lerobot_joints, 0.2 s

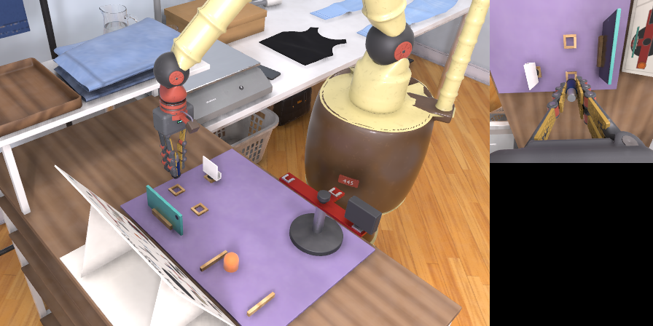R joints 42 25 31 82 0 42 70, 487 -415 924, 0 0 -100, 93 -37 0, 21. Torso joints 259. Camera 1341 134 1741, -72 -30 -62, -42 91 5
{"j1.pos": 42.3, "j2.pos": 25.2, "j3.pos": 31.1, "j4.pos": 81.6, "j5.pos": 0.1, "j6.pos": 41.8, "j7.pos": 69.6, "grip.pos": 16, "t1.pos": 258.9}

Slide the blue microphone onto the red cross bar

{"j1.pos": 42.3, "j2.pos": 24.8, "j3.pos": 30.7, "j4.pos": 81.6, "j5.pos": 0.1, "j6.pos": 42.7, "j7.pos": 69.6, "grip.pos": 9, "t1.pos": 258.9}
